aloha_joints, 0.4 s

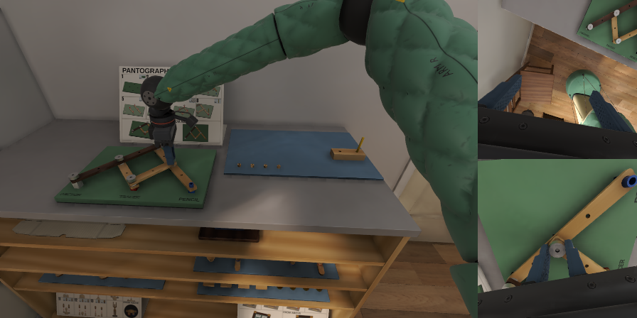R joints 118 8 -121 92 -61 65 160, 755 142 66, 0 0 -100, -100 0 0, 25. L joints 169 67 -134 101 121 -116 30, 548 542 485, 0 0 -100, 0 -100 0, 110. Torso joints 539. Base. Head -6 34. Camera 149 -4 466, 82 -10 -57, -11 -99 1
[2.948, 1.172, -2.333, 1.765, 2.120, -2.021, 0.526, 1.00, 2.051, 0.140, -2.108, 1.606, -1.068, 1.134, 2.790, 0.22, 0.539, 0.000, 0.000, 0.000, -0.112, 0.594]

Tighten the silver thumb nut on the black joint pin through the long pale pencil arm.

[2.948, 1.172, -2.333, 1.765, 2.120, -2.021, 0.526, 1.00, 2.017, 0.159, -2.064, 1.606, -1.113, 1.173, 2.484, 0.36, 0.539, 0.000, 0.000, 0.000, -0.112, 0.595]
